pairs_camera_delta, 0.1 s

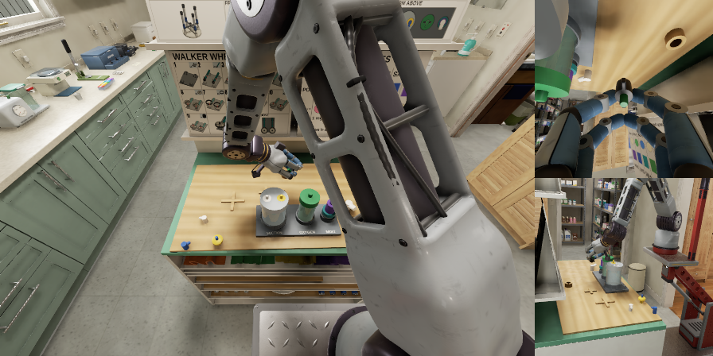R 97 -38 689, 71 23 67, -38 -67 63, 13, tips 18 -14 146, 18 15 146, -18 6 143, -18 -6 143. Base. Head 0 47. Camera 657, 0 -68 -73

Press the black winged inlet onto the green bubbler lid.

position x=+24 y=+20 z=-49 rotation rx=-0.5 ry=+9.7 rz=+9.6 grip=-12 thumb thumb_x=+0 thumb_y=+15 thumb_z=-6 index index_x=+0 index_y=-22 index_z=-10 middle middle_x=+0 middle_y=-12 middle_z=-6 ring ring_x=+0 ring_y=+12 ring_z=-6
